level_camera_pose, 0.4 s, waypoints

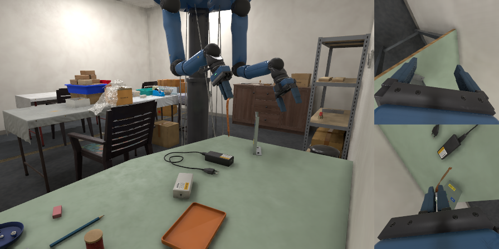R 176 123 931, 28 84 -47, -39 55 74, 11. L 497 183 1031, 20 84 -51, 26 -54 -80, 94. Base. Camera 383, 0 26 97, 100 0 0
R544531483528584453461555574011 L624546508520584449526446420094 B500500500

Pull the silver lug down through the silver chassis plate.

R544531482528584453461555574000 B499601399
